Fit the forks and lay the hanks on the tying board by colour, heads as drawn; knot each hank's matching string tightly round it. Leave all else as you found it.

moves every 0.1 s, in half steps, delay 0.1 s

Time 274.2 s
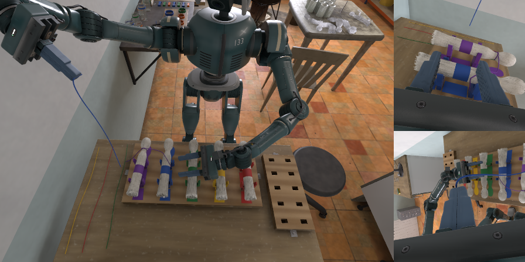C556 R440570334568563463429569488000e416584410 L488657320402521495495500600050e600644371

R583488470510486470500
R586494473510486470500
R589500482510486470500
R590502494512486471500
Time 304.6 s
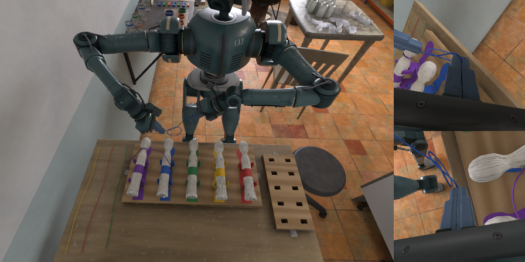C556 R470670364547588499490504401000e400611425 L498665379426567505565570530000e613617369

hold
hold
hold
hold
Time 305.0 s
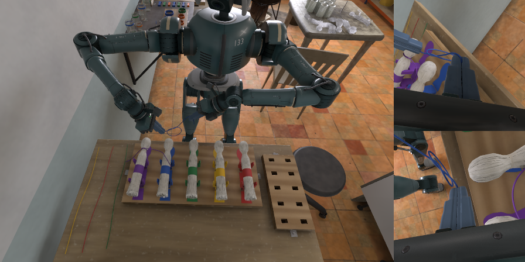C556 R470670364547588499490504401000e400611425 L498665379426567505565570530000e613617369

hold
hold
hold
hold
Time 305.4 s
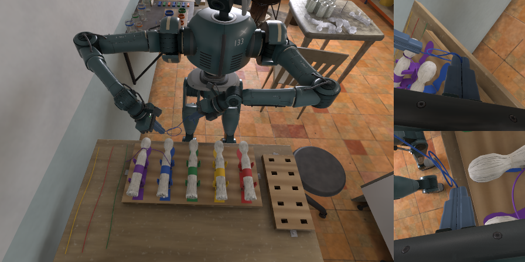C556 R470670364547588499490504401000e400611425 L498665379426567505565570530000e613617369

hold
hold
hold
hold
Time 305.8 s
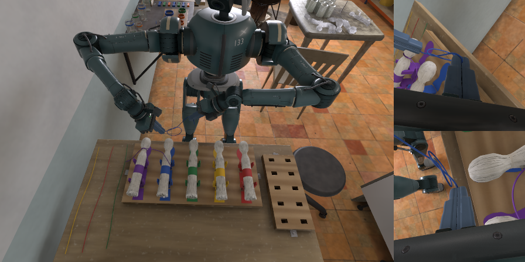C556 R470670364547588499490504401000e400611425 L498665379426567505565570530000e613617369

hold
R490500477 L490502477
R481502455 L480504454
R479504441e514486465 L479504441
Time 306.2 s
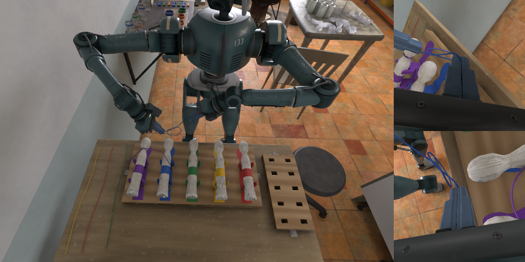C556 R469670363546589498490503401000e401611424 L497665378426567505565570530000e612618369

R485504438 L485502438
R490500434 L492500438e490510497
R496502436 L495500438e490506497
R498500440 L498502440e491512498
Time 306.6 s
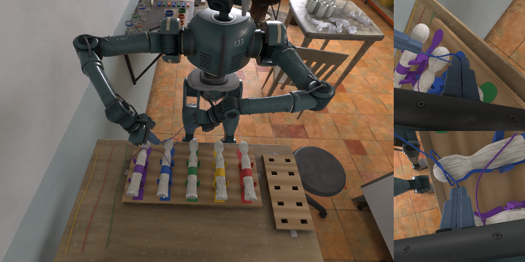C556 R465671350547588499490504401000e404609415 L494665365426567506565570530000e609620368

R498500450 L499500449
R499500472 L499500472500500500500
L499500492
R500500500
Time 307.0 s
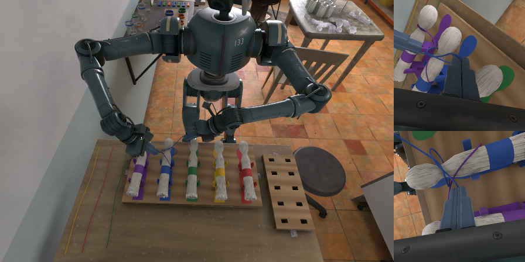C556 R465671340547588499490504401000e409608407 L493666354426567506565570530000e607622368

hold
hold
hold
hold
